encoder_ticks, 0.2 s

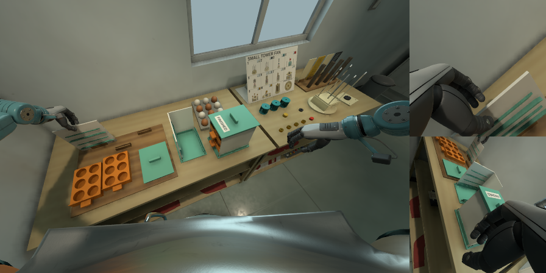R joints 2 104 -26 119 129 -31 -63, 340 -353 253, 3 2 -100, 51 86 3, 25, tips 15 27 125, 21 67 125, 5 67 125. L joints 54 67 -60 67 62 -41 26, 541 569 195, 4 1 -100, -94 -33 -4, 27, tips 15 -26 125, 21 -68 125, 4 -67 125. Torso joints 409. Base. Head -3 55. Camera 110 -4 675, 57 -3 -82, -5 -100 0
2069,3227,1751,3406,3513,1692,1335,25,15,27,125,21,67,125,5,67,125,2660,2805,1368,2813,2758,1577,2344,27,15,-26,125,21,-68,125,4,-67,125,409,0,0,2048,2013,2672

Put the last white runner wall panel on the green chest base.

2070,3227,1749,3406,3514,1692,1334,26,15,26,124,21,67,125,5,67,125,2641,2787,1365,2789,2750,1606,2346,27,15,-26,125,21,-67,126,4,-67,125,409,0,0,2048,2013,2672
